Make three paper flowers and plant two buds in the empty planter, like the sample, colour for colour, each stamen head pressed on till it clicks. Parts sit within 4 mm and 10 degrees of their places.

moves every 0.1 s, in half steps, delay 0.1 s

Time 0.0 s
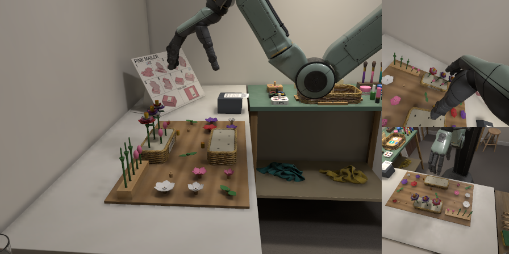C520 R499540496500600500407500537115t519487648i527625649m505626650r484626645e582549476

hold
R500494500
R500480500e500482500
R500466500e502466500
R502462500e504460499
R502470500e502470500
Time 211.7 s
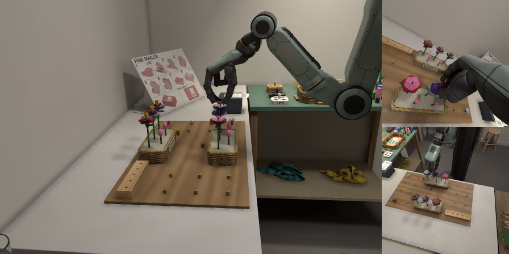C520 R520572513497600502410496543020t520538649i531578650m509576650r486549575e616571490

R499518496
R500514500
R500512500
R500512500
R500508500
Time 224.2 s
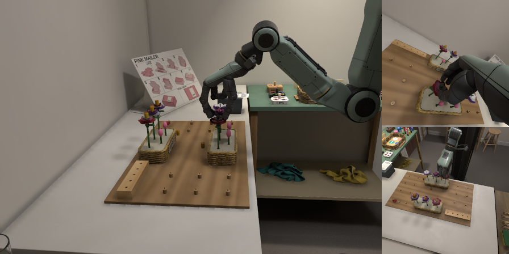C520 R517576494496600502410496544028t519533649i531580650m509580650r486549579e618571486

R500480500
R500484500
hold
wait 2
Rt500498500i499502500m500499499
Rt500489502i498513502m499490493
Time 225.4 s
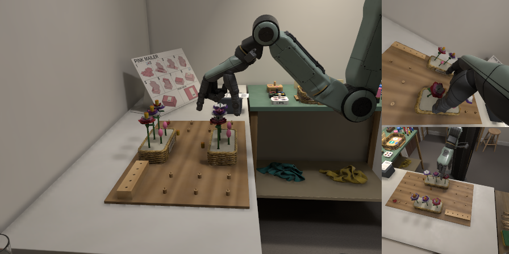C520 R517573494496600502410496544078t519490648i521623649m507552596r486549579e615571486

Rm501500494
hold
hold
hold
hold
R493486515t500507501i500491502
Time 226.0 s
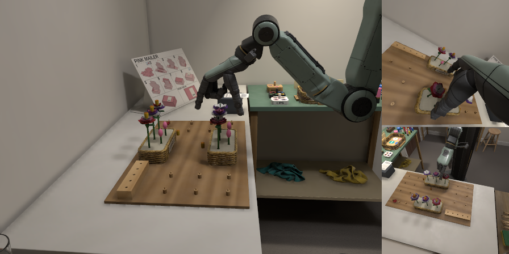C520 R517573494496600502410496544082t519487647i519625648m508552590r486549579e615571486

R484474533t500510501i500488502
R469482561500502500500t500513501i500486501
R458500583499504498500t500511500i500489500
R453512594500504500500t500511500i500490500
R452520595501504502500t500510500i500490496
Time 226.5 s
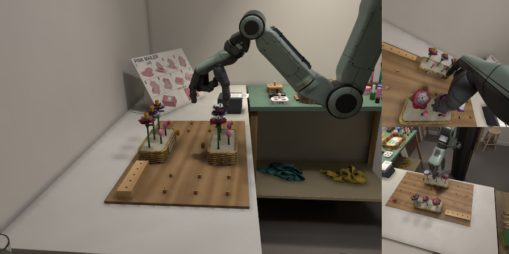C520 R508570511497600501411497545056t519504649i519607650m508552590r486549579e605568491

R453528594501504502500t500510495i500489490
R452532592501504502500t501511488i502489485
R454534591501504502500t502510484i503491484
R454536591501504502500t501506487i502491490
R456538590501504502500t502506490i501496495
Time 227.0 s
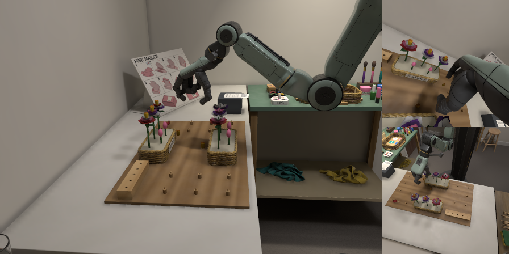C520 R495579537497600501412497548031t521520634i522589631m508552590r486549579e597564500

R456540590501504502500t501506495i500497499
R454542588501504502500i501497500
R454544588501504502500i500497500
R454544588501504502500
R456546587504504502500t500503500i500499500
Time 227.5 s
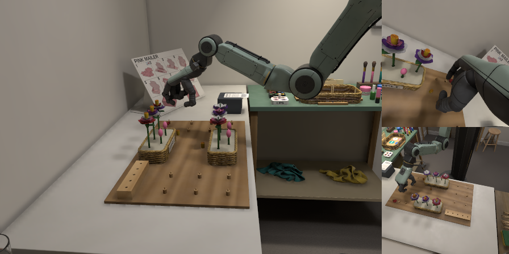C520 R483591561498600500414498551023t522526629i523584630m508552590r486549579e586557512

R459546580504504502500t500501500i500499500
R462546575501504502500t500499500i500500501
R466542566t501500500i500500501
R470540555502502503500t500502499i500498499m500500499
R473540548t500502500i500500499m499500500
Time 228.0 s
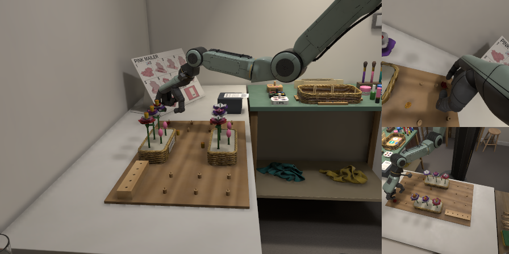C520 R473603581498600501416498554021t523528629i523583631m508552590r486549579e576545523

R479538539501502502500
R483538531501502502500
R489530520
R495514506503502500500m501500500
R499502498
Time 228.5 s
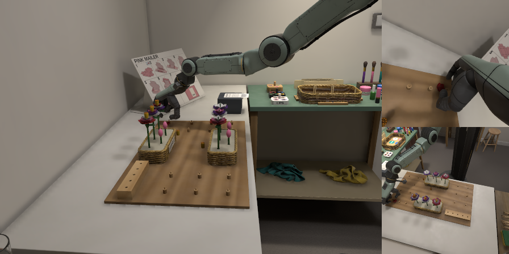C520 R469611589498600501416497555020t522529629i523584630m507552590r486549579e569536530

hold
hold
hold
hold
R500516500500498500500
